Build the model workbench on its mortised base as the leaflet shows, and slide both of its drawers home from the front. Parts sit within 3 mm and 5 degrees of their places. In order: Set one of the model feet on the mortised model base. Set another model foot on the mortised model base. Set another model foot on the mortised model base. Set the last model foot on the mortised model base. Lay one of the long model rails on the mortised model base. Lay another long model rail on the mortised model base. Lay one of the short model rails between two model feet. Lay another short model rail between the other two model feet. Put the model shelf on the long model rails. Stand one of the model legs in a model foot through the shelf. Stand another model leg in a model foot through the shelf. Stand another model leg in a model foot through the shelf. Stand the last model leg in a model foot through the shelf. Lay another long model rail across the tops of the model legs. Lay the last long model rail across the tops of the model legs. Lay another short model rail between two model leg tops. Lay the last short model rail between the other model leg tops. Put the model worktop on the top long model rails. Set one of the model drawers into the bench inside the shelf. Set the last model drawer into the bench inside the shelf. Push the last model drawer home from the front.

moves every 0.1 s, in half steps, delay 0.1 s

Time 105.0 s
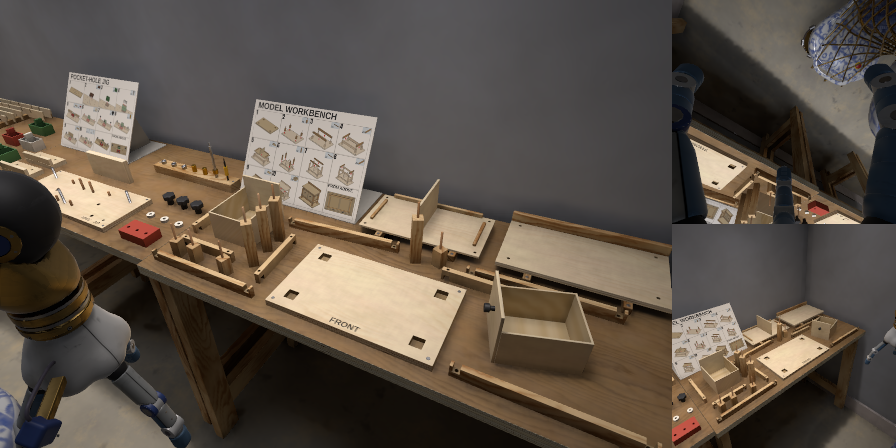C535 R434605314500600500405500532142t500418647i571541647m429541647e359540284

hold
R499504518500510500500t500506500i495497500m505497500
R495512545501524499500t500512500i490494500m510494500
R491520579503540497500t500511500i490494500m510494500
R487526606506552497500t500509499i491495499m509495499
R486530622507560496500t500506500i491495500m509495500
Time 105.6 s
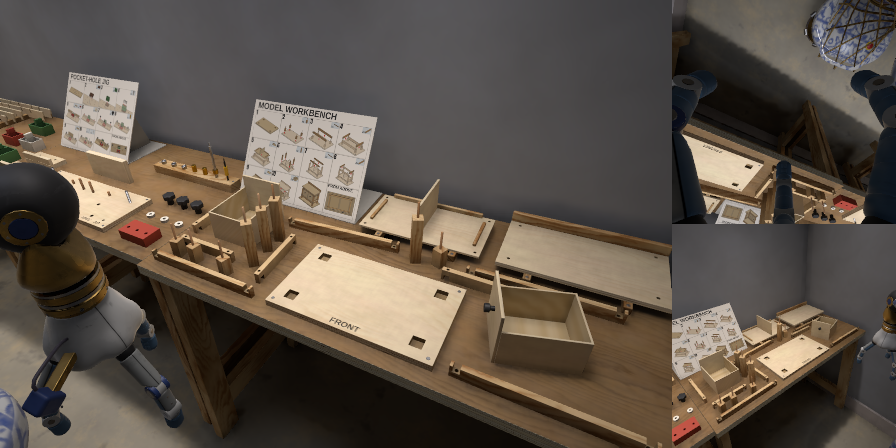C535 R432609329501600502417500556121t500431647i559534647m441534647e359536292

R488530626508564497500t500505500i490495500m510495500
R488530626508566497500t500506500i490494500m510494500e512484569
R488530626510564498500t500507500i490494500m510494500e517490563
R486530628510564498500t500508500i490494500m510494500e524498556
R485532626511564500500t500508500i490494500m510494500e532506550
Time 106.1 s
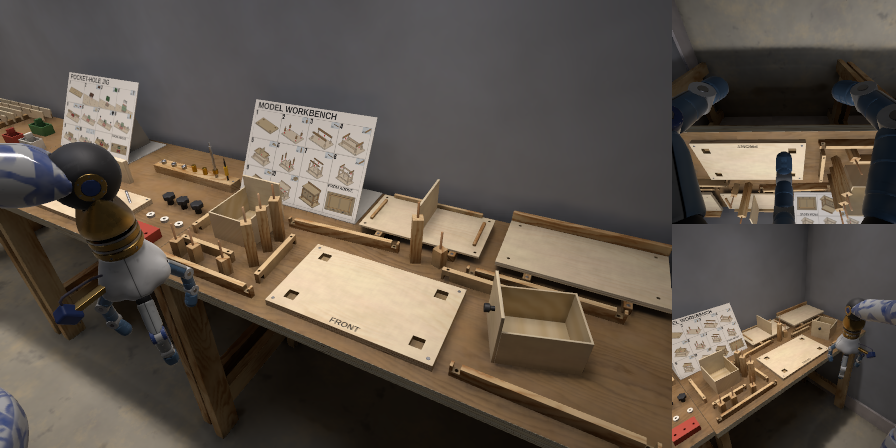C535 R429617362505600506462497592092t500441647i545526647m455526647e364533309

R486532625511564500500t500508500i490494500m510494500e538510550
R488532626511564500500t500508500i490494500m510494500e542514554
R486530628511562500500t500509500i489494500m511494500e544518558
R486532628513562501500t500510500i489494500m511494500e541522564
R486532628513564501500t500512500i491495500m509495500e547528564
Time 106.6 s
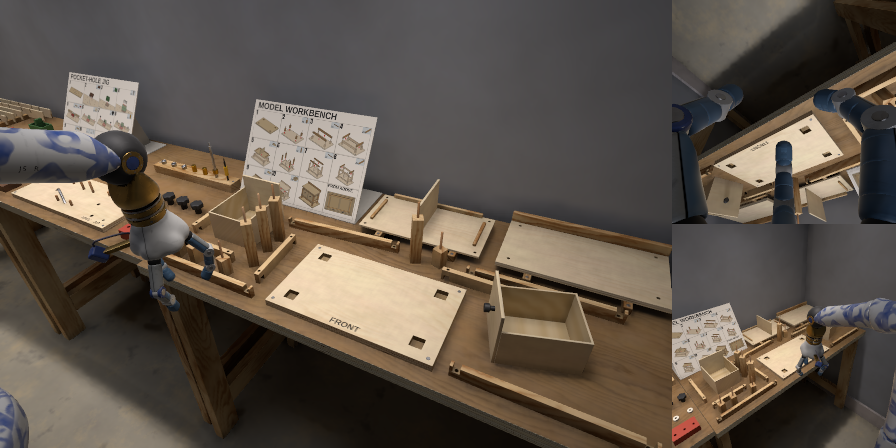C535 R425626394508599510518489598060t500454647i530517647m470517647e375538324

R486532628516564501500t500512500i495497500m505497500e552538564
R486532628516564501500t500512500i497498500m503498500e554546565
R486532628514562502500t500501499i497498499m503498499e548552574
R486532628516562504500t500507498i488493496m511493496e544558581
R488534626516562504500t500503500i499500500m501500500e537564583
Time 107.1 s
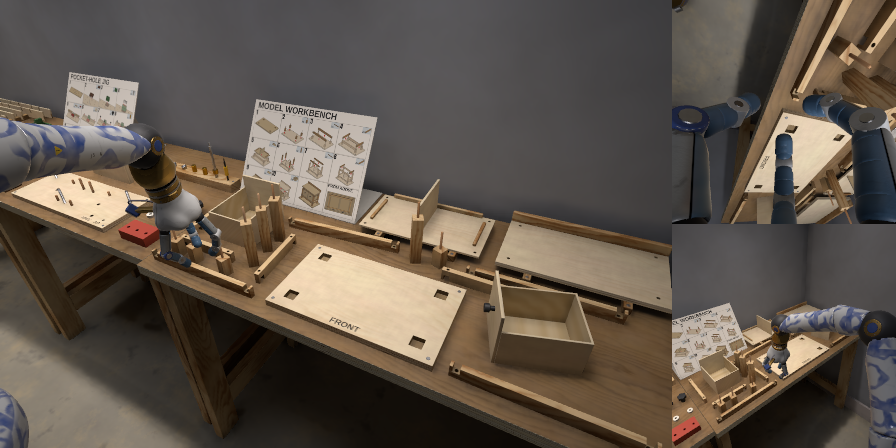C535 R421634427513598514569481570039t500467646i522512646m478512646e389550344

R487532623516562504500m498501501e530570584
R487532618516558504500t500503501e519572584
R490530592514546502500e513562565
R493526560510530501500t500502500e511548541
R498516528506514500500i501500500e509528517
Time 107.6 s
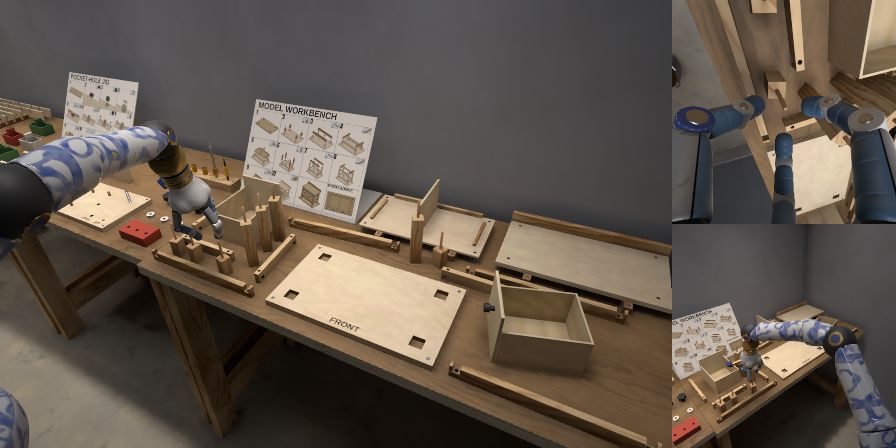C535 R418642453516597518593479531038t500473647i523513647m477513647e394567363

R500508511
hold
R501500499501500499500
hold
Rt500502500i499500500m497502500
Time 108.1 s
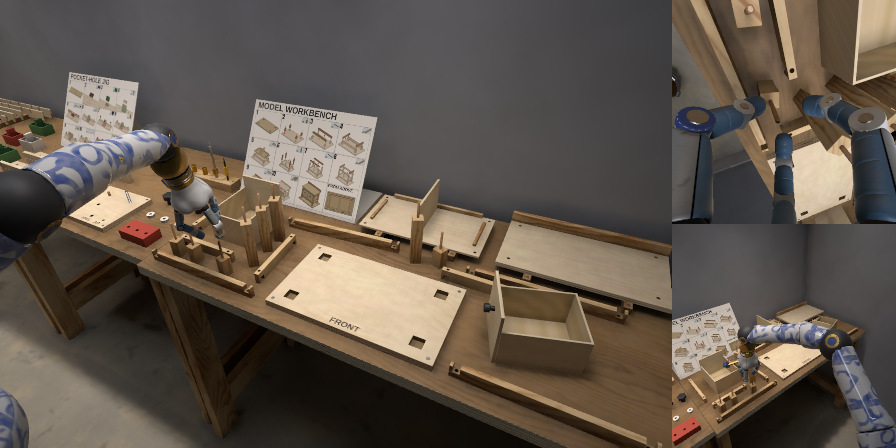C535 R418643455517597519593478529038t500473647i524513647m477513647e394568363

Rt500509502i493496501m490506500
Rt500509502m490506500
Rt500511500i493496501m489506500
Rt500511498i492496500m490506500
Ri491495499
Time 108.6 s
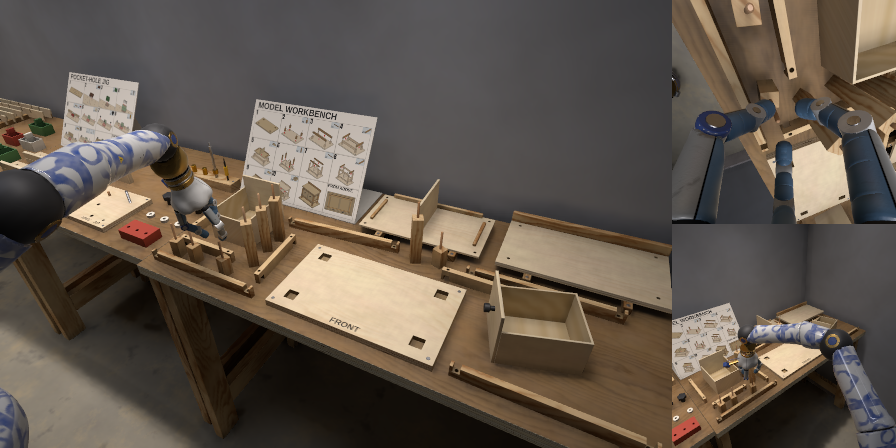C535 R418643454517597519593478529033t500486647i516509648m464521647e394568363

hold
hold
hold
hold
R499530501501502501500
R499560501501504501500
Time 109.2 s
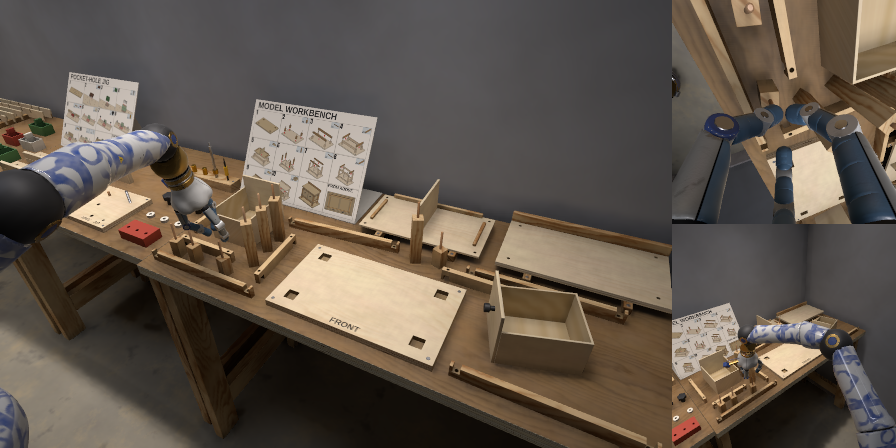C535 R418643455517597519593478529028t500490646i509505647m460523647e395569364

R500580500
R499578499e521540504
R503566497e521538501
R504546496e514524500
R503522497e507510498
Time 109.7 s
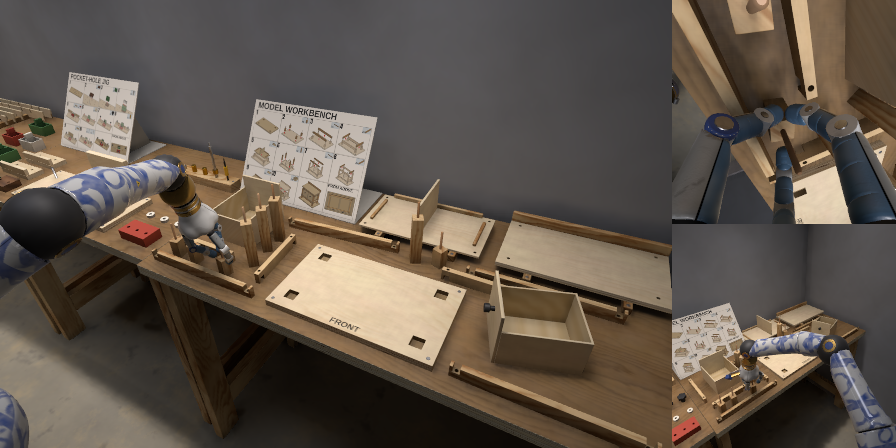C535 R418662454517597519594479527028t500490646i509505647m460523647e399578365

hold
hold
R500500500
Rm507496500
Rm505497501
Rm505497501
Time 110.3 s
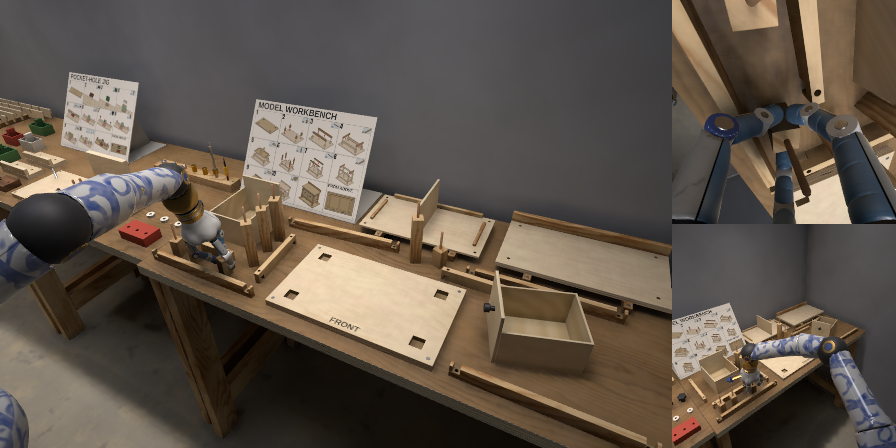C535 R418664454517597519594479527025t500490646i509505647m464521647e399578365

Rm505497501
Rm505497500
Rm506497500
Rm506496500
Rm506496500
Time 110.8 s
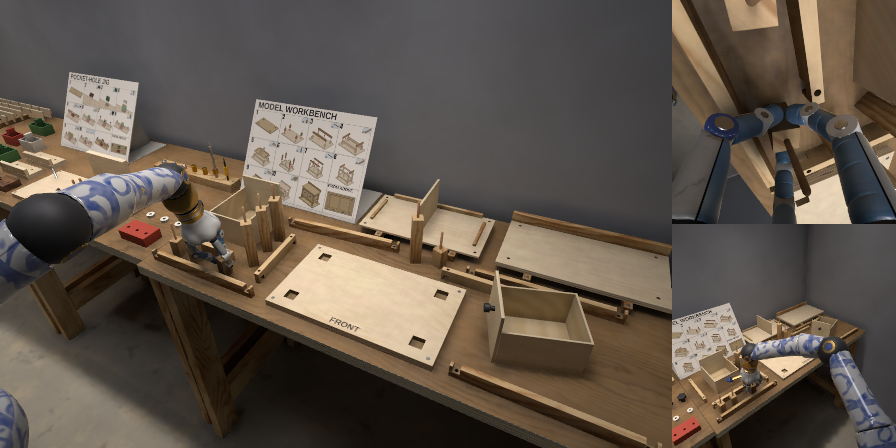C535 R418664454517597519594479527020t500490646i509505647m470517648e399578365

Rm506496499
Rt500500501i499500499
hold
Ri498501499
Ri497502499
R501496499t500501499
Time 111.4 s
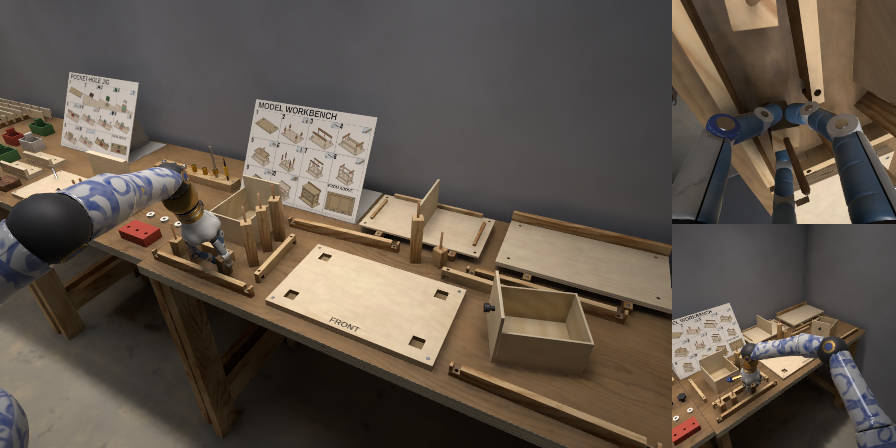C535 R418664454517597519594479527020t500490648i509504646m471517648e399578365

R504472496
R510442493
R522412485500498500500
R536396476500494500500
R553400468500492500500
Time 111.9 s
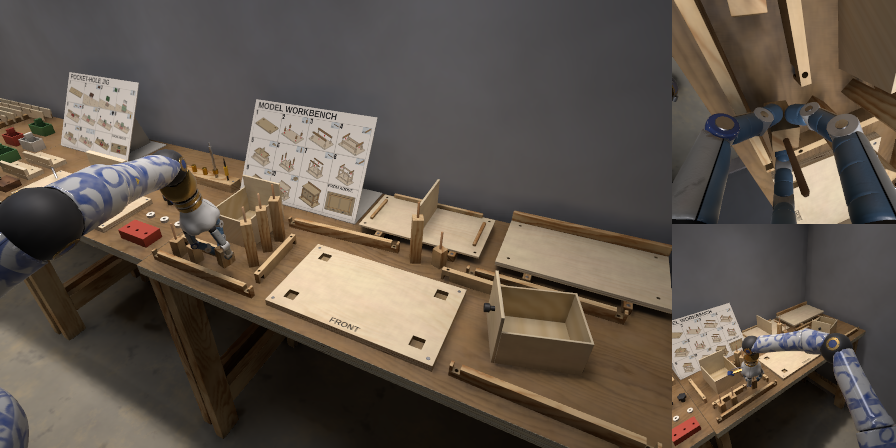C535 R422650452517597519593478528020t500490647i509505646m471516648e399572360

R566422460500490500500
R577470451499488501500
R588514446499488501500
R593548443499488499500
R589562444499486499500
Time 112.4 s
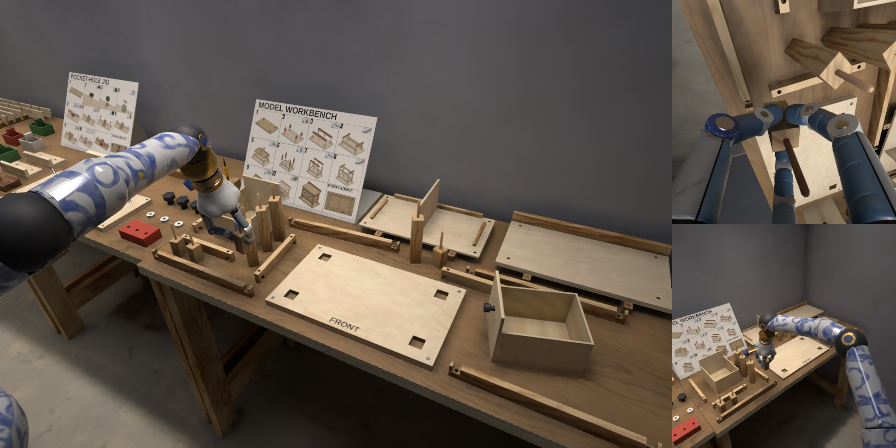C535 R441640440514597521590479537020t500490647i509505646m471516648e405574350

R585566446500486500500
R581564450500488500500
R558552462500492497500
R536538476500496497500
R515518490
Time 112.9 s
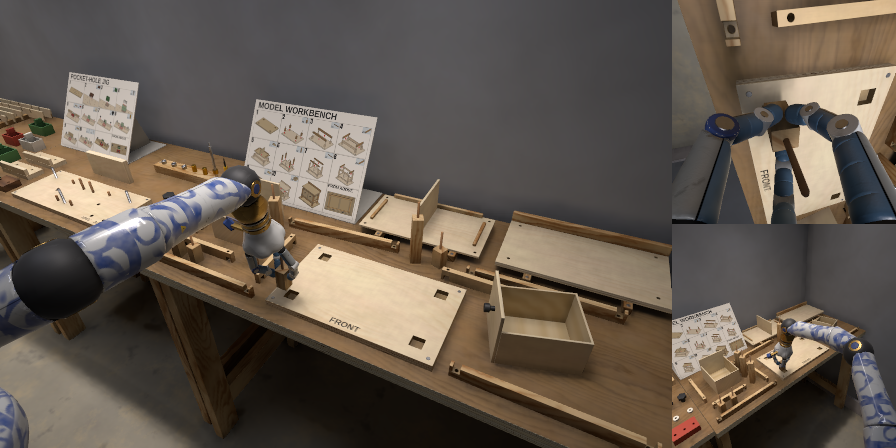C535 R460656428512597522586479547020t500490647i509505646m471516648e412585344

R504506496500500500500
hold
hold
hold
hold
R500502503499498499500
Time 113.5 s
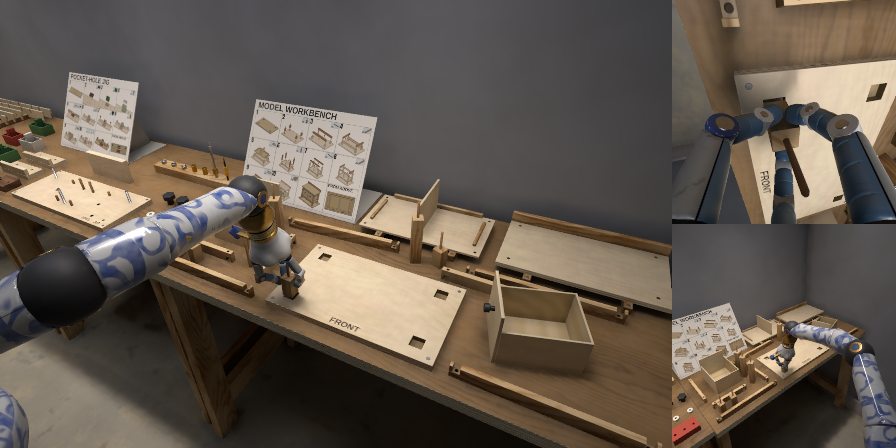C535 R462657427512597522586478547020t500490647i509505646m471516648e412586344

R499504504497496497500
R497506503497498497500
R500506500
R500508500
R500510500
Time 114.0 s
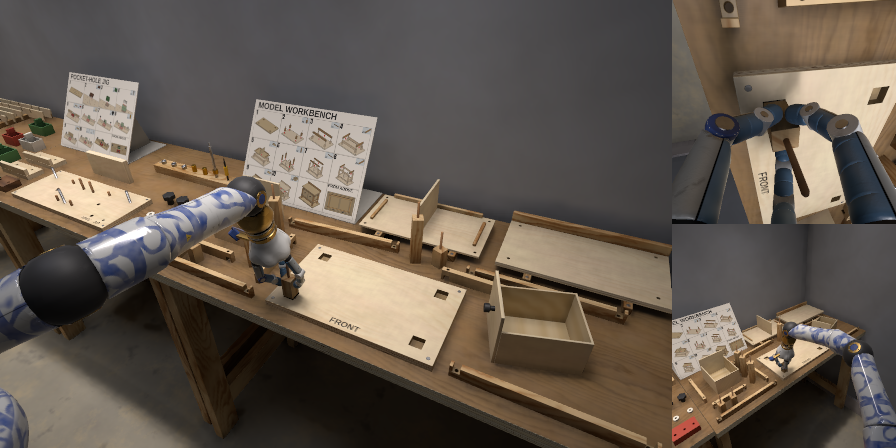C535 R462659428513597521585478548020t500490647i509505646m471516648e412586345

R500514500
R500518500
hold
hold
R499500499
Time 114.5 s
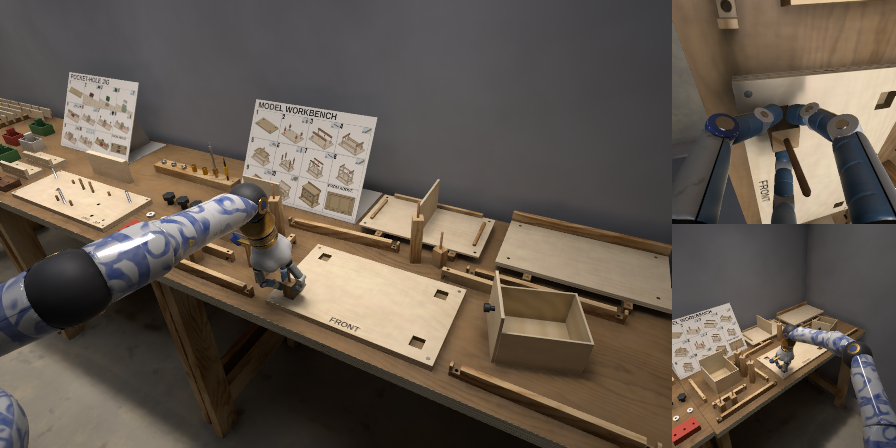C535 R462662428513597521585478548020t500490647i508505646m471517648e412587345

hold
Ri500500501m493504501
hold
Rm492504501
Rm494503500
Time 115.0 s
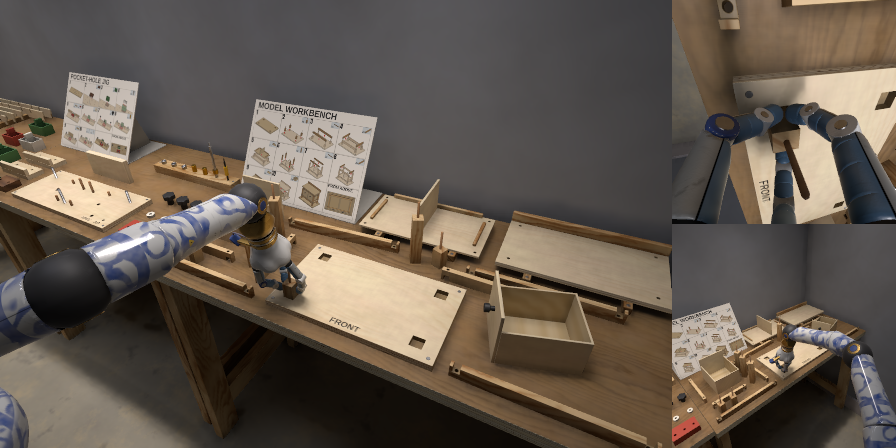C535 R461662428513597521585478548024t500490647i509505647m464520649e413587345

Rm495503499
Rm497502499
Rm499501499
hold
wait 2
R497482503
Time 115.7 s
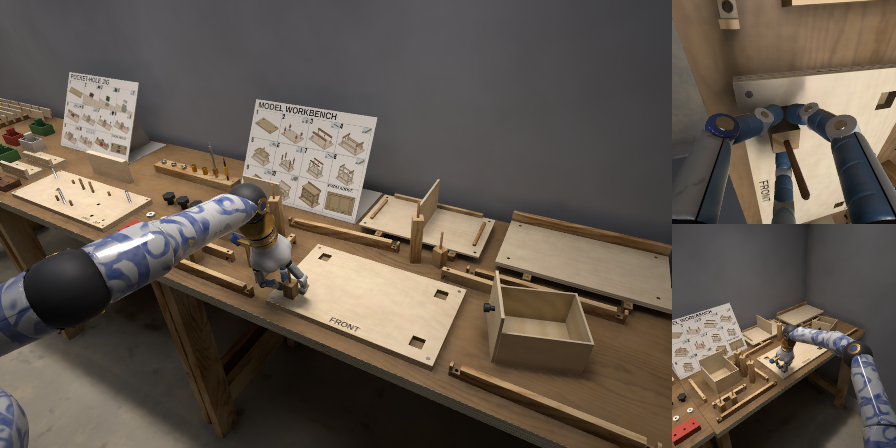C535 R461662428513597521585478548028t500490647i509505647m460522648e413587345

R493462504
R494434503
R499410501m499501499
R500398500
R500400500
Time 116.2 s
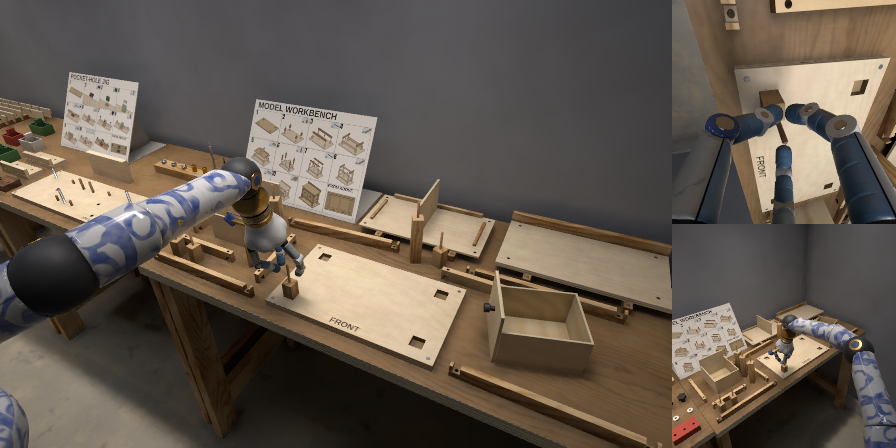C535 R461644428513597521585478548028t500490647i509505647m460523647e410580346

R500412500
R500430500
R500462500
R500488500
hold
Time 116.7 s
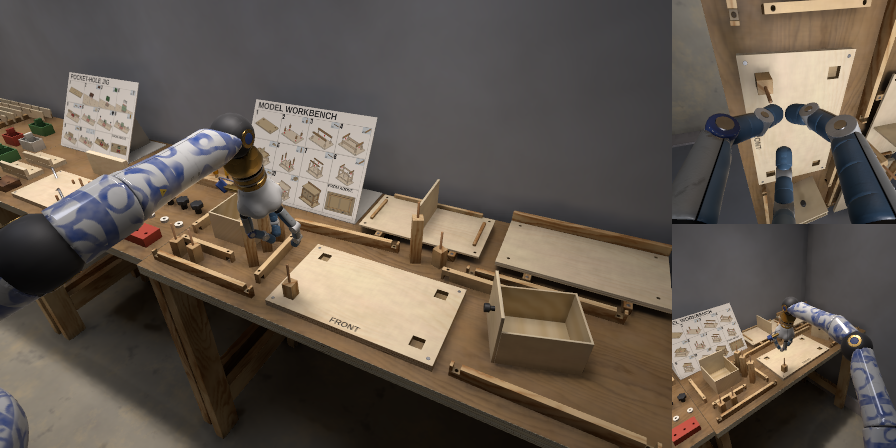C535 R461630428513597521585478548028t500490647i509505647m459523647e407576348

hold
R500494500
R500482500e499480501
R500464500e499462499
R500452500e500452500
R500452500e500454500
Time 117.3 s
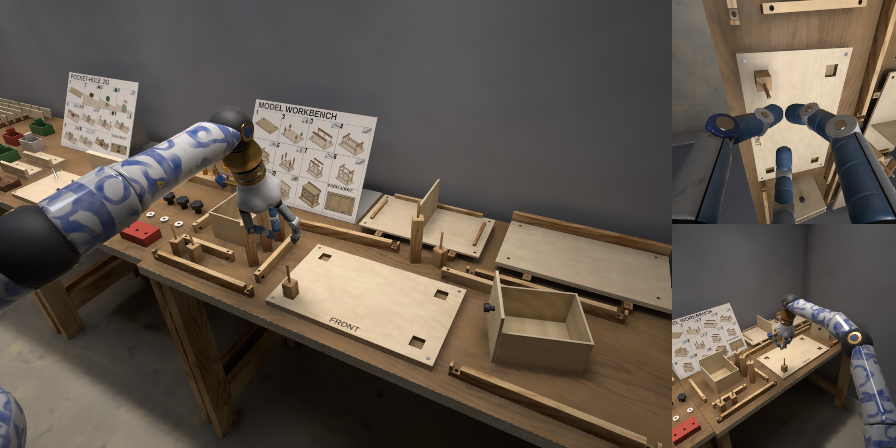C535 R461624428513597521585478548028t500490647i509505647m459523647e407569348

R500458500e501454499
R500470500e499466499
Re499486499
hold
hold
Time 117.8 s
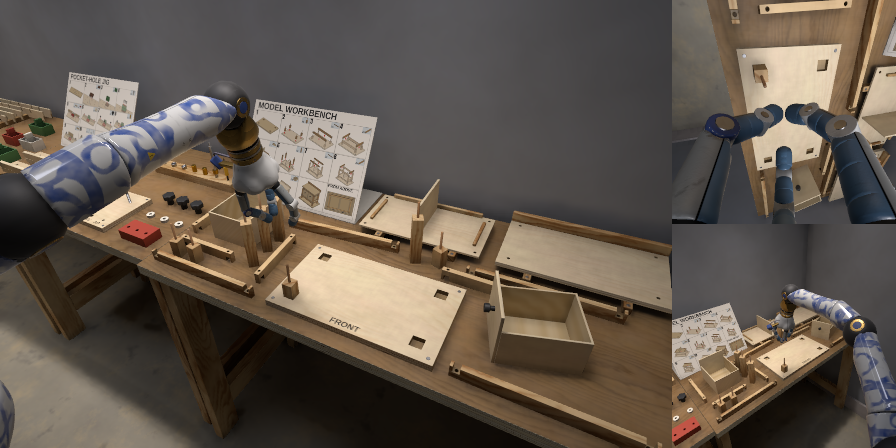C535 R461617428513597521585478548028t500490647i509505647m459523647e407562348

hold
hold
hold
B503497499
B508494498
B514490496
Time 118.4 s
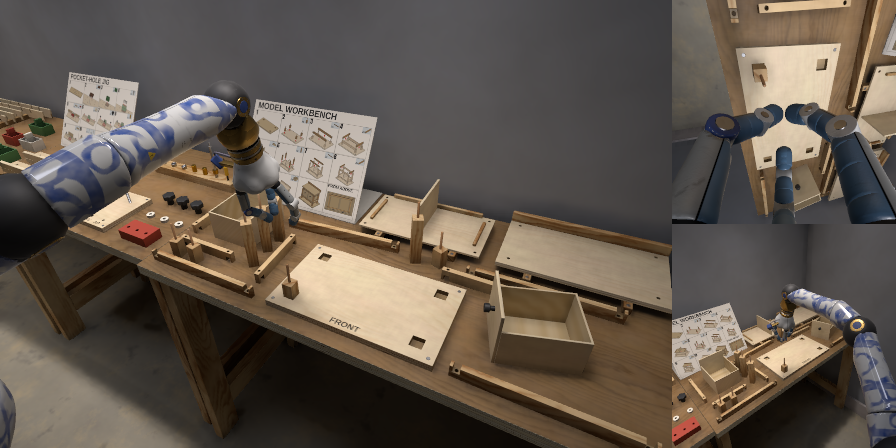C535 R463616429514597521585478548028t500490647i509505647m459523647e408562349

B518486494
R500500500 B523481493
B527478492
B532475490
B535472489
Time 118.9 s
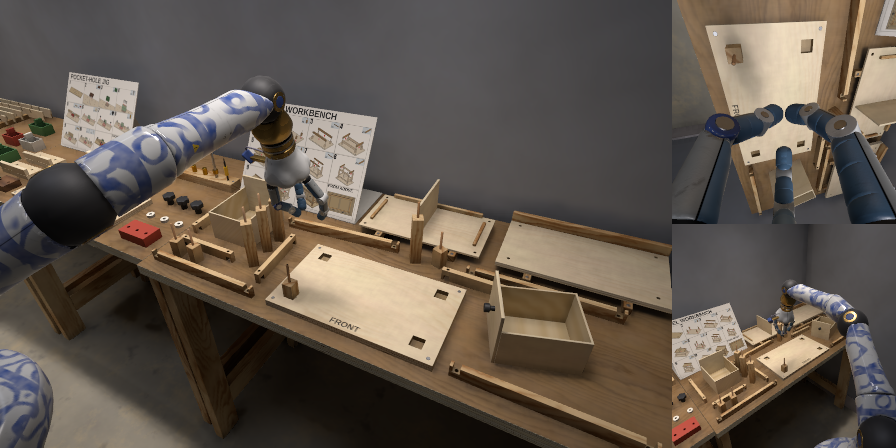C535 R480617434514597520586478546028t500490647i509505647m459523647e423562355

B538470489
B541468488
B543466487
B544464486
B545463486
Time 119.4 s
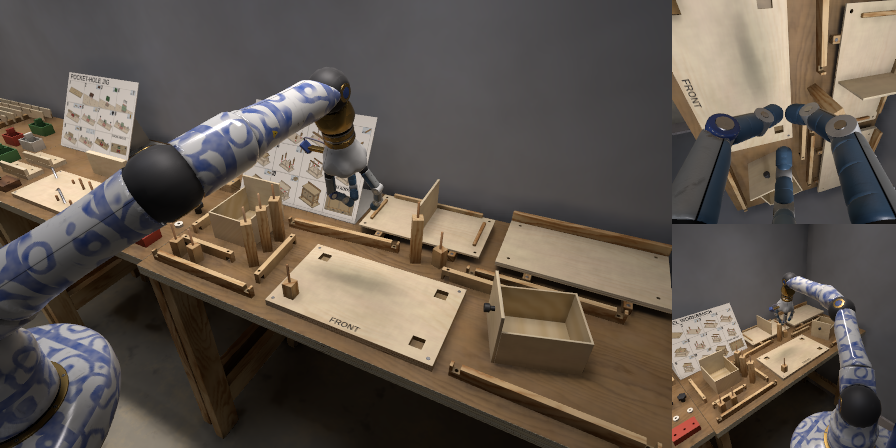C535 R509617441515597520588478542028t500490647i509505647m459523647e449562365

B546463486
B546464486
B545465486
B543465487
B541467488
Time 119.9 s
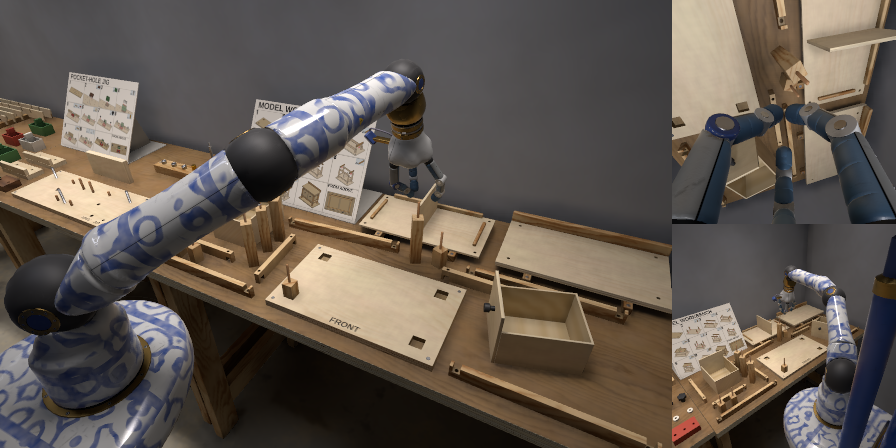C535 R541617448516597519590478537028t500490647i509505647m459523647e477562375

B538470489
B535472489
B532475490
B528478491
B523482493
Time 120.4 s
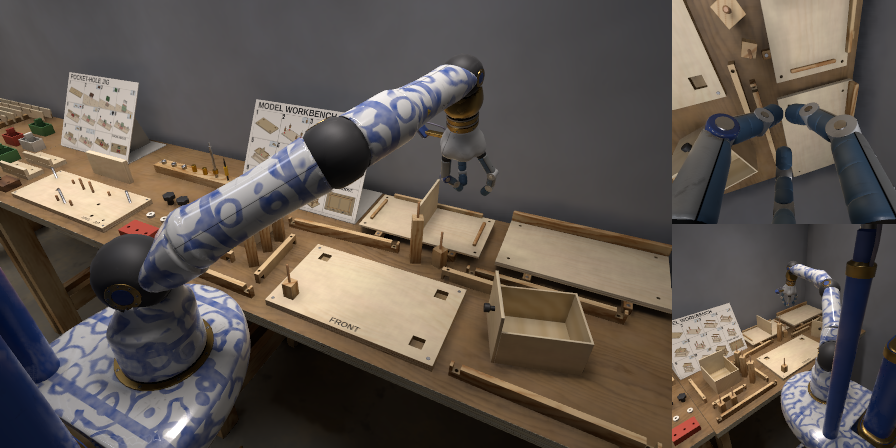C535 R566617452516597518592478534028t500490647i509505647m459523647e499562382

B518485495
B514489496
B509493497
hold
hold
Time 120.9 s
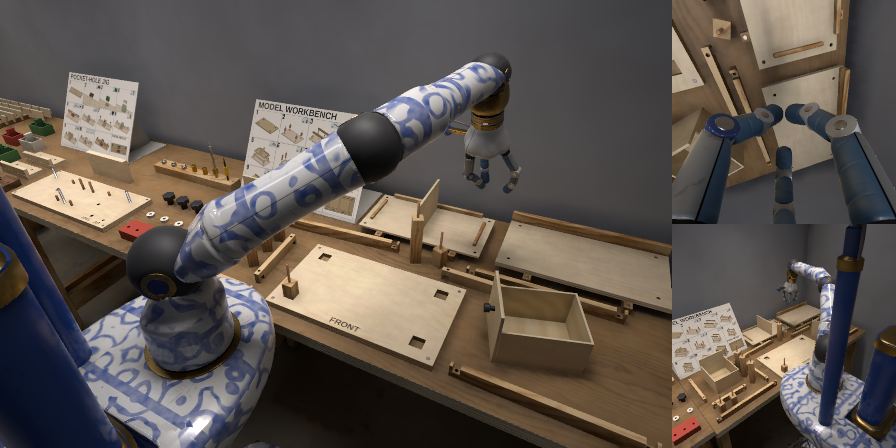C535 R574617453517597518592478533028t500490647i509505647m459523647e507563384

hold
hold
hold
hold
R494508501501518506500
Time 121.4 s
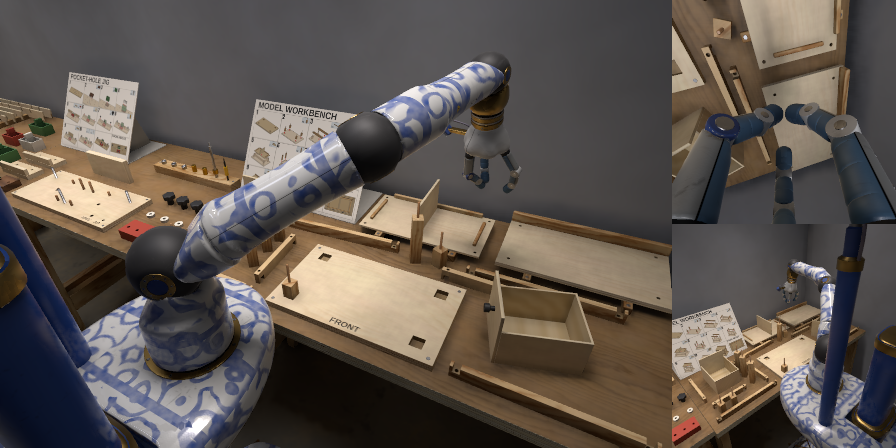C535 R574617453517597518592478533028t500490647i509505647m459523647e507562384

R489520502502538511500
R481532504503558514500
R475536505503572517500
R473538504504578519500
R475540505502578518500
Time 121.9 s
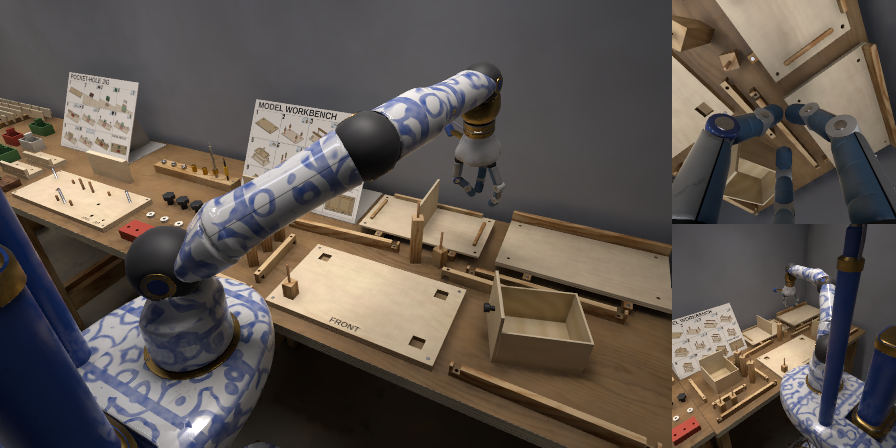C535 R569625454512598513598491481028t500490647i509505647m459523647e506563386

R475542505501580517500
R475540505499580516500
R475540505497580515500
R475540505497580512500
R475540505497578512500e504516512
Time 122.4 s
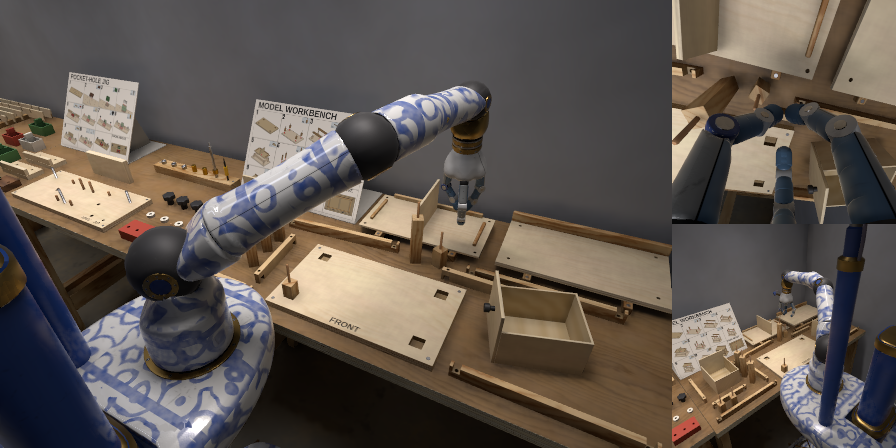C535 R562636455504600505560501420028t500490647i509505647m459523647e506565390

R476538503495576511500
R479532503494564508500
R483522503495548504500
R493512500499526502500
hold
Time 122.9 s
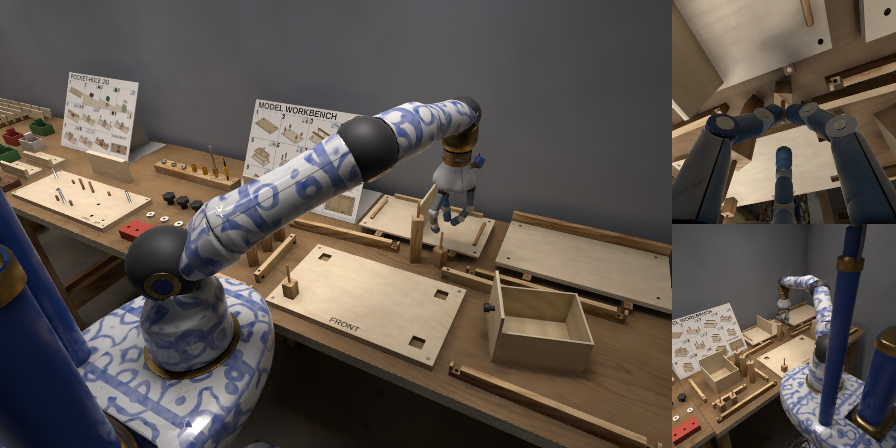C535 R558643455500600500515500401028t500490647i509505647m459523647e507567393

R500500500
hold
hold
hold
R498528499
R498558499499498502500
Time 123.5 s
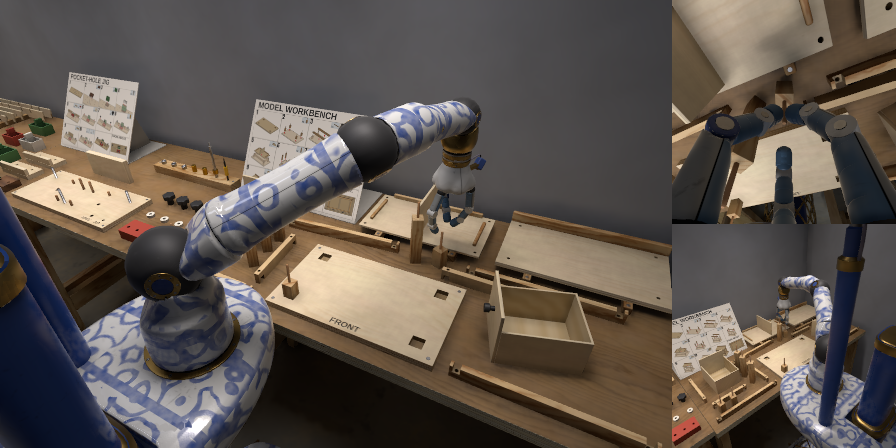C535 R558643455500600500515501401028t500490647i509505647m459523647e507568393

R498578499
R498578499
R497564498
R495544497
R497522498
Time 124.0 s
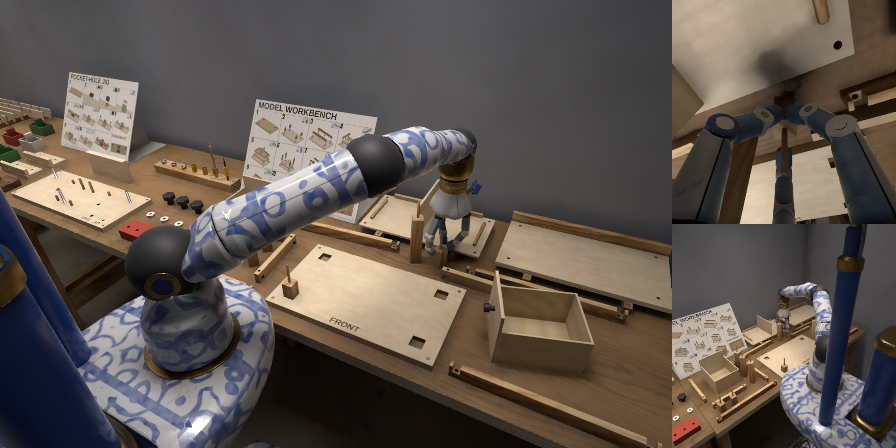C535 R557661455498600500515500401028t500490647i509505647m459523647e510576393

R498508499
hold
hold
Rm508496499
Rm505497501
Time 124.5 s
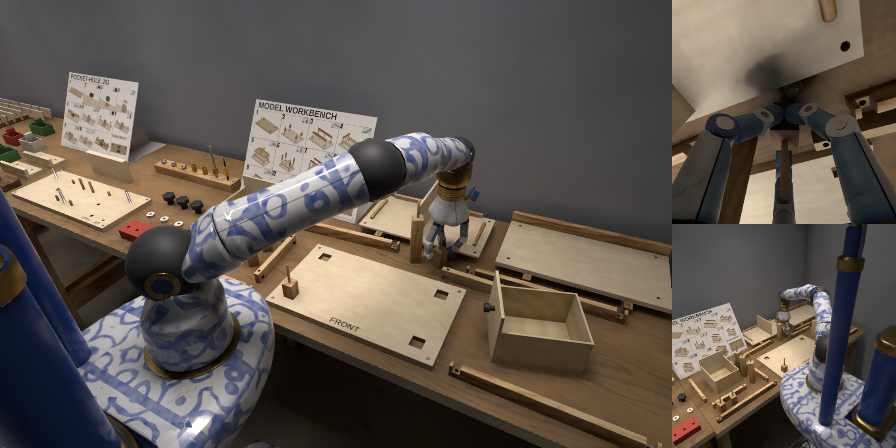C535 R557663455499600500515500401028t500490647i509505647m460523647e510576393

Rm505497501
Rm504497501
Rm506497500
Rm506497500
Rm506497500
